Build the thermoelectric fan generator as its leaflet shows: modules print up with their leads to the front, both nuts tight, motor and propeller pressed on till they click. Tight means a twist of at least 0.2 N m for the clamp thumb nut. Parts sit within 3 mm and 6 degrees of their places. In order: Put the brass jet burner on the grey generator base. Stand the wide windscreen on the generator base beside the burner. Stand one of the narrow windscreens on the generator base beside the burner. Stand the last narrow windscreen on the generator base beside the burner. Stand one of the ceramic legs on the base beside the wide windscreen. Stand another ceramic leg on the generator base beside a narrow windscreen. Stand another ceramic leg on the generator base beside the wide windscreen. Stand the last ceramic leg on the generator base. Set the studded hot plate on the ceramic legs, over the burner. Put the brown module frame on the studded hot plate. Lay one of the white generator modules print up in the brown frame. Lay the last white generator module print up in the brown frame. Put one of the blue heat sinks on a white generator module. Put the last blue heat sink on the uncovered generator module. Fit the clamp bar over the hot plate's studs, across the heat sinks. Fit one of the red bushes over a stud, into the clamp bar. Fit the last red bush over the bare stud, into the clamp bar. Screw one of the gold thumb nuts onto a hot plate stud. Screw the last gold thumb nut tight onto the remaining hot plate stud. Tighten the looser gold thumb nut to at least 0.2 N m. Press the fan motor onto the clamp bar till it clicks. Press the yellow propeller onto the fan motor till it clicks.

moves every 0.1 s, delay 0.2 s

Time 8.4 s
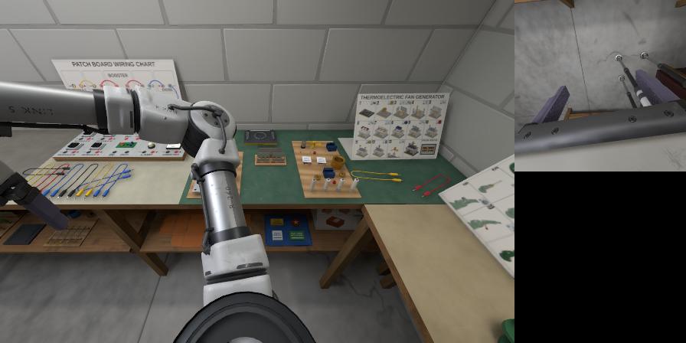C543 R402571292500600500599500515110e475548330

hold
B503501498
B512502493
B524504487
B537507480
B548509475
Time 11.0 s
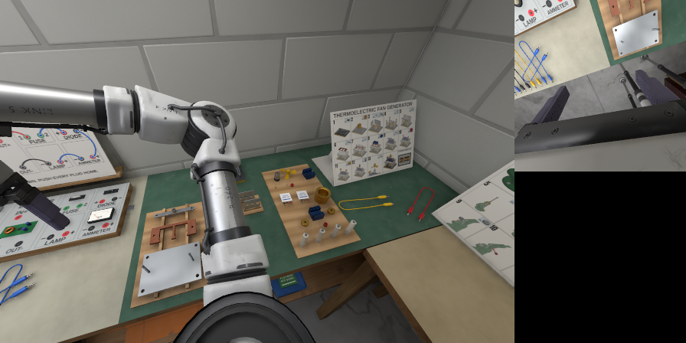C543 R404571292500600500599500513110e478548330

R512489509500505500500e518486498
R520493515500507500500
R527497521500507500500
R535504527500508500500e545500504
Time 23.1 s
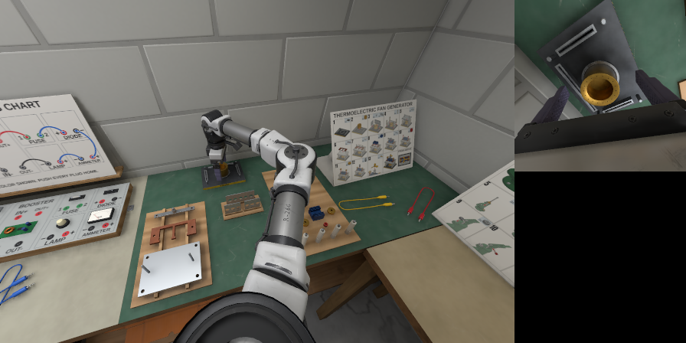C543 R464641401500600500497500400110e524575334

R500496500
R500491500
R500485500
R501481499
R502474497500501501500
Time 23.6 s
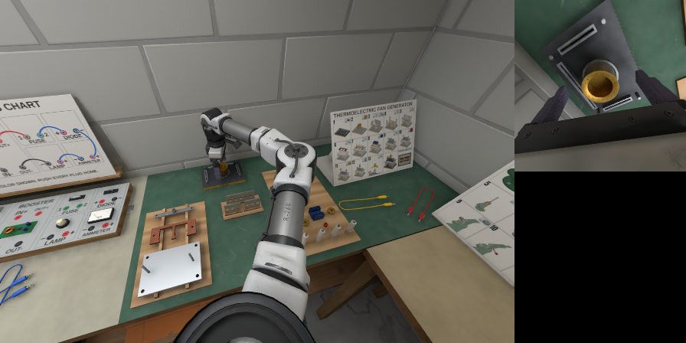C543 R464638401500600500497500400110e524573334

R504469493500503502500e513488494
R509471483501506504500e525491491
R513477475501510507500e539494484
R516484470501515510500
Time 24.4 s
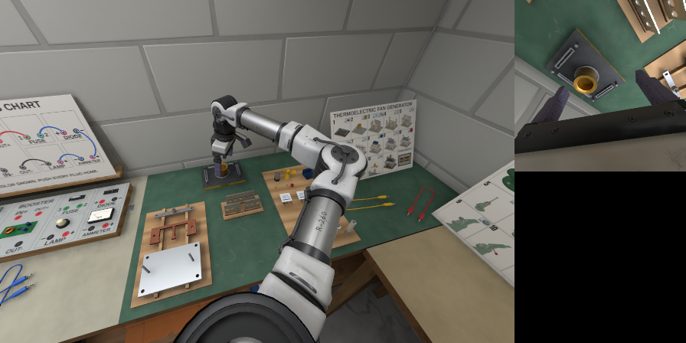C543 R474621383480598509465502406110e550569321

R517498467506522514500
R518500467507522513500
R519501468508521512500
R519504469509521511500
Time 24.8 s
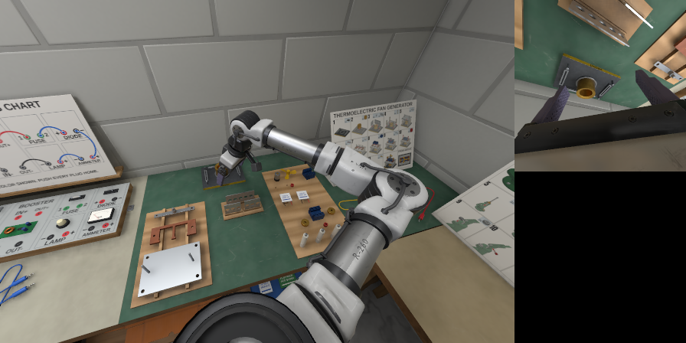C543 R481620370468591527437501422110e569573303

R518507471509521510500
R516510476509520509500
R513512482509519508500
R508513490508515506500
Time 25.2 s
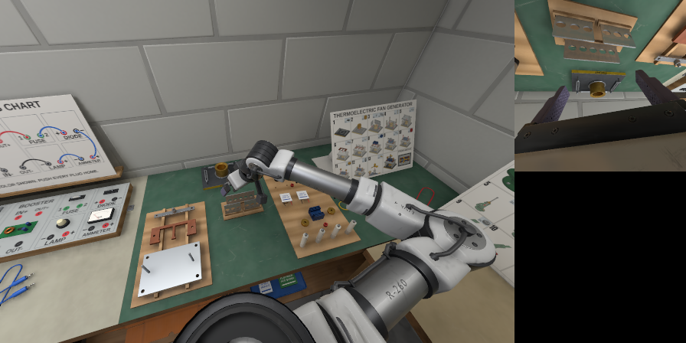C543 R487622360467582546419501441110e581579283

R504513495506510504500
R502511498503506502500
R501508499
R500504500
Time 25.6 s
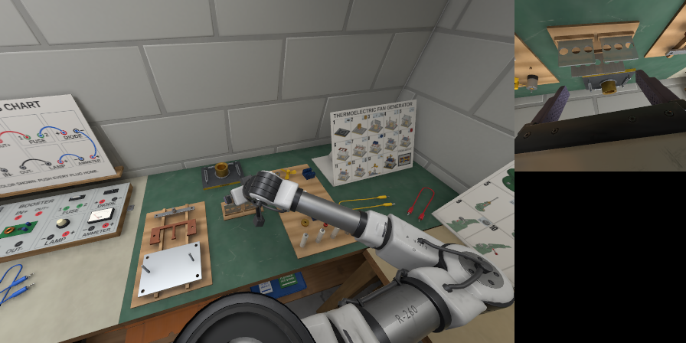C543 R489627357470575559411500455110e584588276

R500502500
hold
hold
R499505505
R497510510
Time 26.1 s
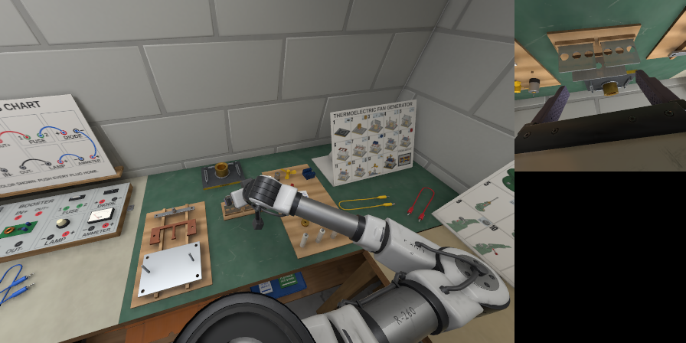C543 R490628357471575559410500456110e584588276

R495513513
R494513512
R495514511501501500500
R495513510501503500500
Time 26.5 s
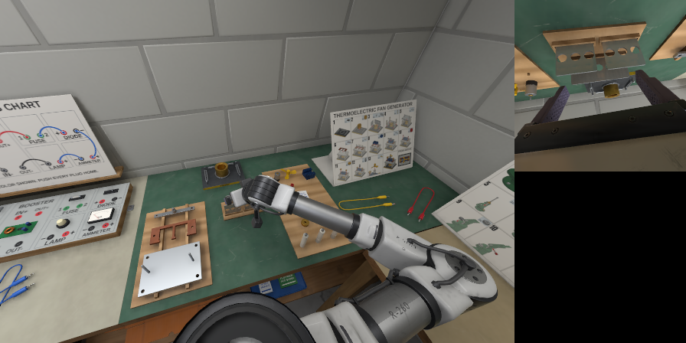C543 R488633361471575559410500456110e582591280

R497509508500507500500
R497506506500511500500
R499503503500512500500
R500501501500511500500
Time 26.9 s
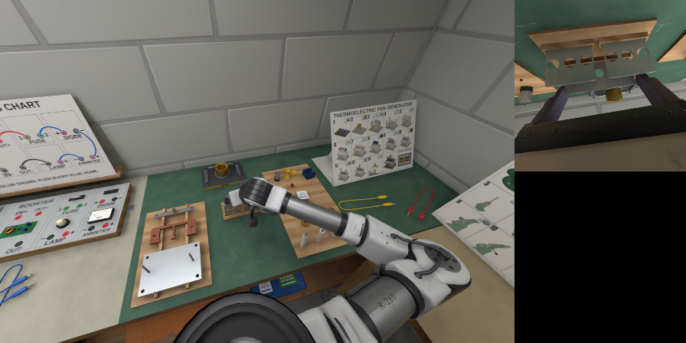C543 R486637364475575561408500462110e579596285

R501500500500507500500
hold
R500500500
hold
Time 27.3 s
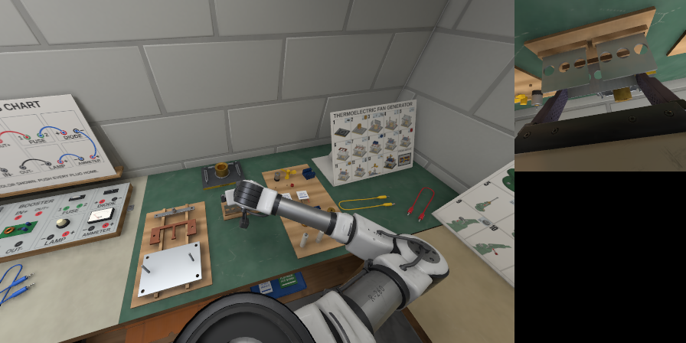C543 R486638365483575564403500474110e577599288

R500499500500500500488
R499499502
R498499503
R499499503
hold
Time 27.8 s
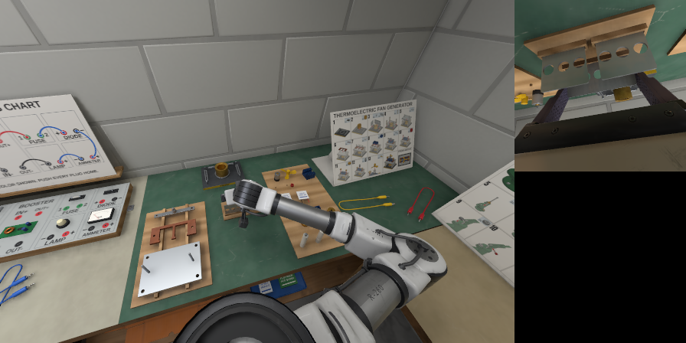C543 R486637365483576563403500474107e577598288

R499499502501500500500
hold
hold
R500496501
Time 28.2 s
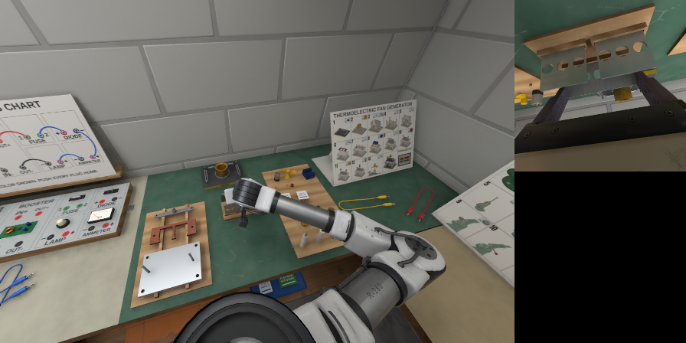C543 R486637365483576563403500474107e576598289

R500492500500500500500
R500487501
R499483502
R495479508501500500500
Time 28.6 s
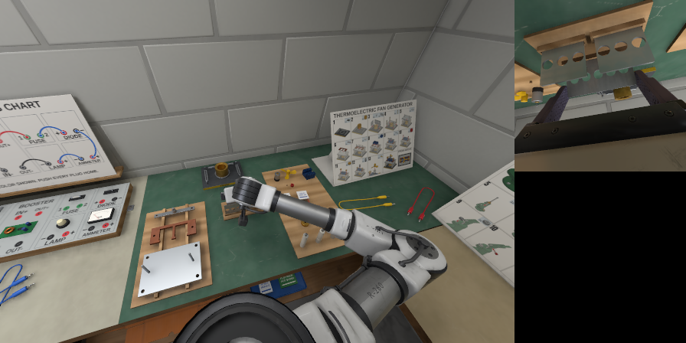C543 R486633365483576563403500474107e577596289

R491476516
R485475527502500501500
R481477537
R477481544503499501500
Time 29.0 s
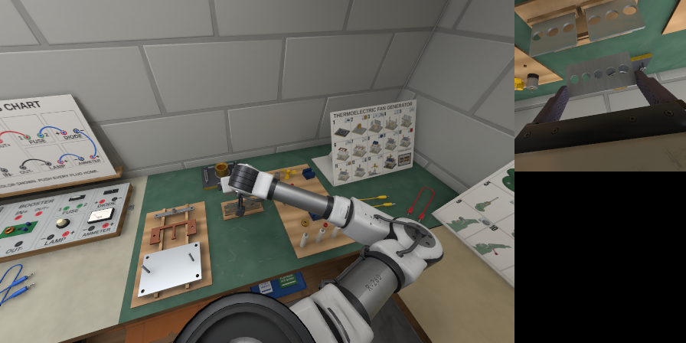C543 R483625372483575564403500474107e573592296

R475484546503499501500
R475487547503500501500
R474490548503500501500e470492531
R474494549503500501500
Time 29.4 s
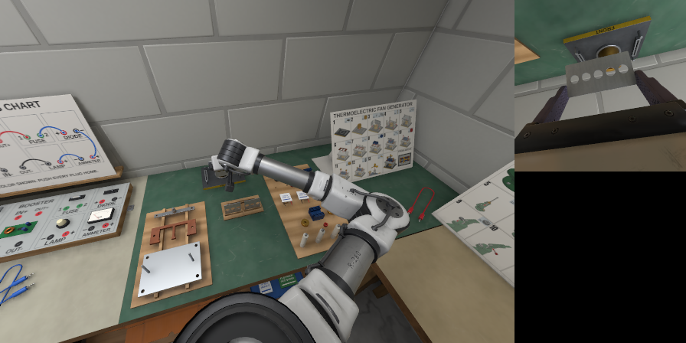C543 R473618390482573566404499473107e562588311

R475500548503500501500
R479510540503500500500
R484519531
R492524518
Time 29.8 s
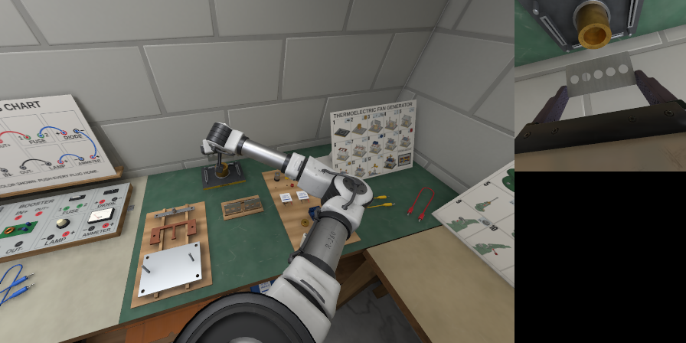C543 R462620411481571568404500473107e549587322

R497524507
R500521501
R501516500
R501511500
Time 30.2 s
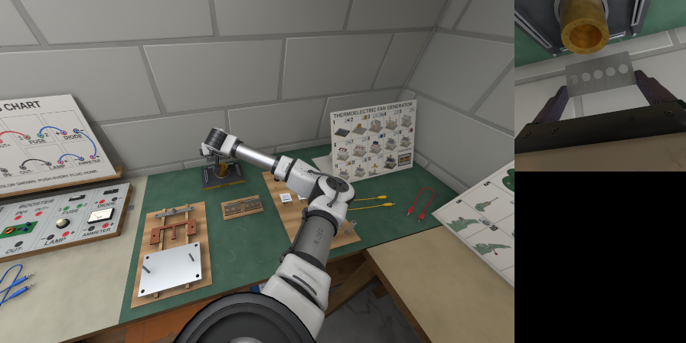C543 R461627414481570569404500473107e546592323

R501508500
R500504500
hold
hold
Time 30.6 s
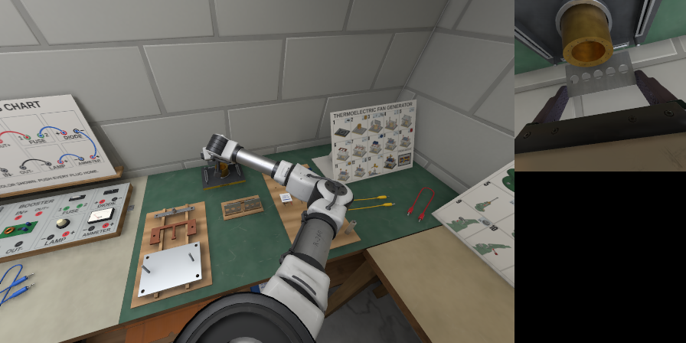C543 R461631414481570569404500473107e546594323

hold
R501501499501500501500
R501503498
R501504497501500501500
R500505498501500500500
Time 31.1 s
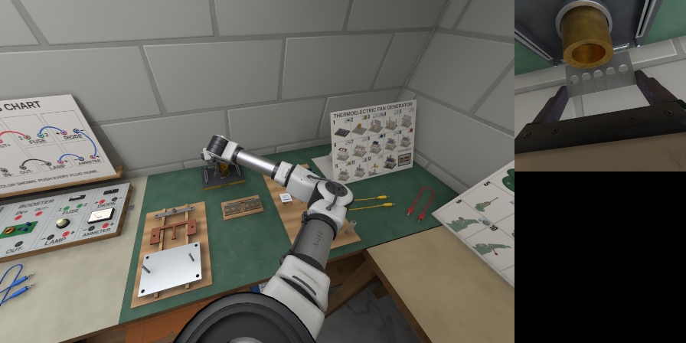C543 R461632414481569569404500473107e546595322

R500506499
R500507500
R500506500
R500507500
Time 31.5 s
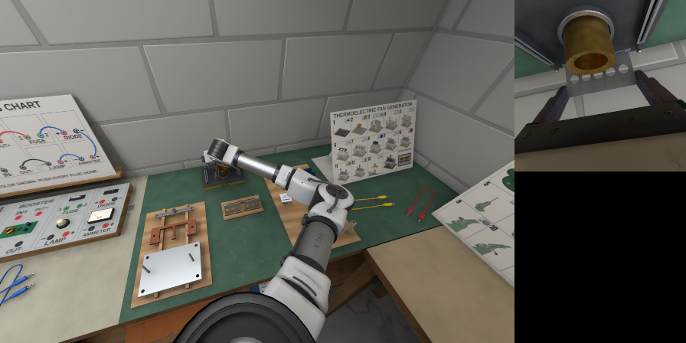C543 R461634413481569570404500473107e547597322

R500505500
hold
hold
R500500500500500500514
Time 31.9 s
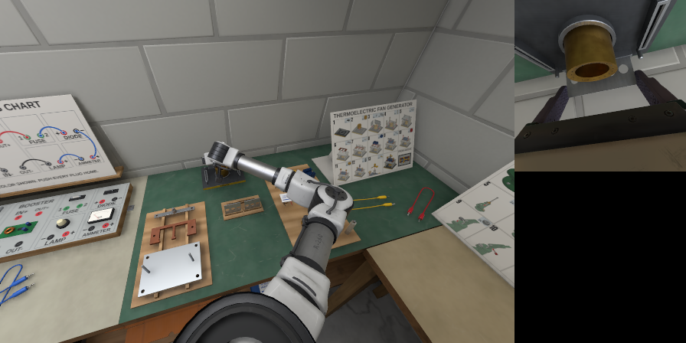C543 R461636413481569570404500473107e547598321

hold
hold
hold
hold
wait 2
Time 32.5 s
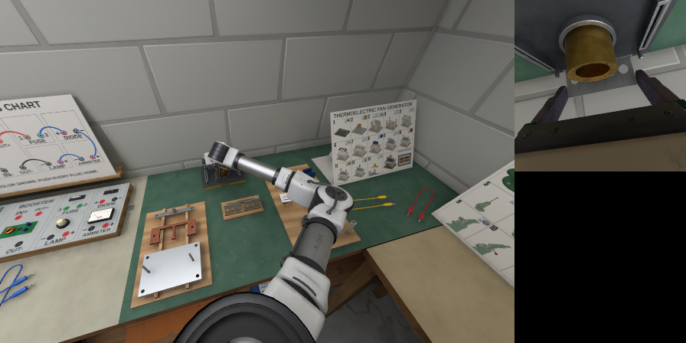C543 R461636413481569570404500473110e547598322

hold
hold
hold
R500496500
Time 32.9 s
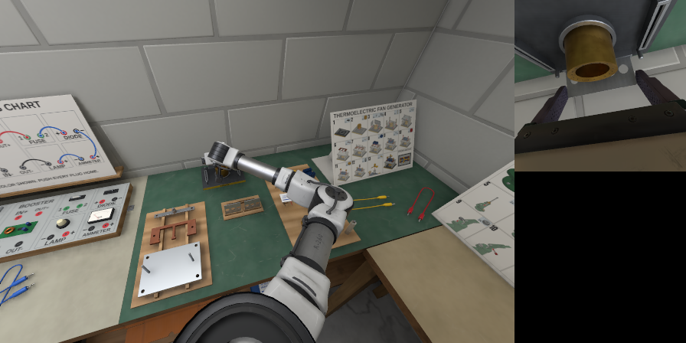C543 R461636413481569570404500473110e547598322

R500491500
R500486499
R501483497500499500500
R502480491498496499500e508484498
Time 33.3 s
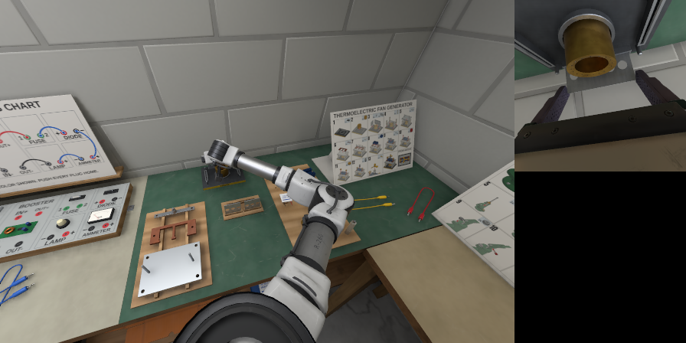C543 R461632413481569570404500473110e547596322

R504479485496492498500e513480495
R506482478494487497500
R506487473492483497500
R507491469490479495500
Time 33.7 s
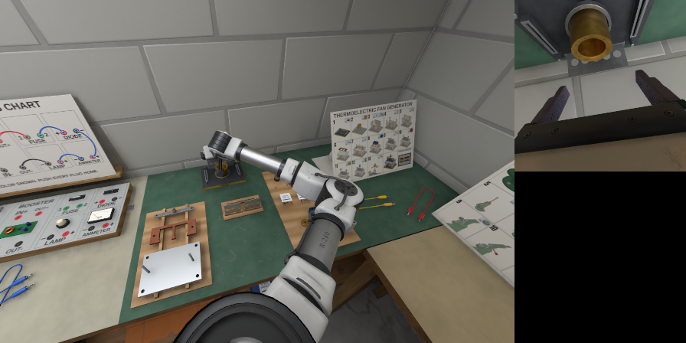C543 R463624407475572564407501463110e552589320

R508493468489477494500
R508495467490477493500
R508496467491477492500
R509498466491477491500
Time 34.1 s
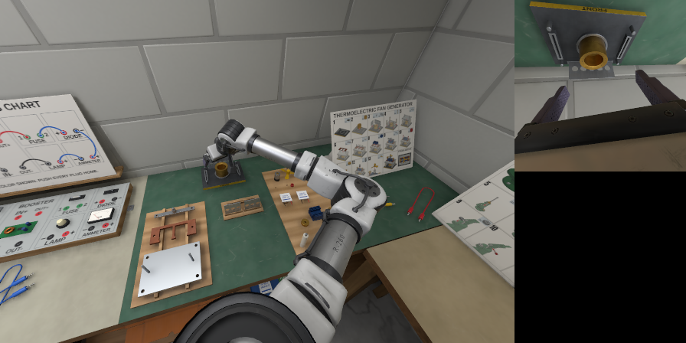C543 R465621394464582544422500437110e558583315

R510498466491477491500
R511499466492477490500
R512500467493477489500
R511500467494476489500
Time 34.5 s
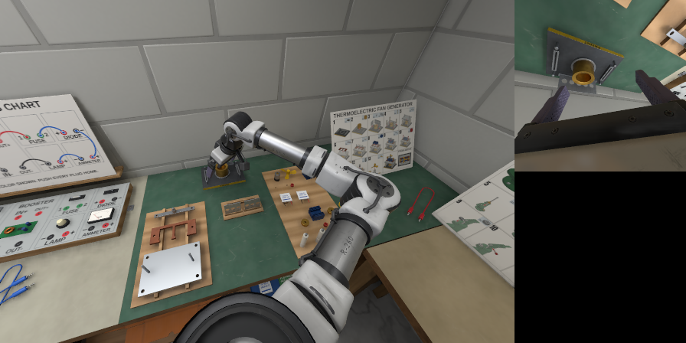C543 R470620379466592520450501413110e561579313

R511501467495476489500
R512502468496477488500
R513503469497477488500
R513504469498477488500
